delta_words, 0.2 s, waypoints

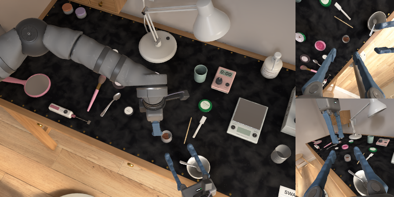R 36 1004 313, -37 14 92, 93 0 37, 65. L -38 984 421, 1 100 0, 3 0 -100, 62. Camera 1140, -6 89 46, 100 7 0

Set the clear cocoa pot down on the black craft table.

R right 0 tipaway 0 L left 4 up 9 away 1 tipaway 0
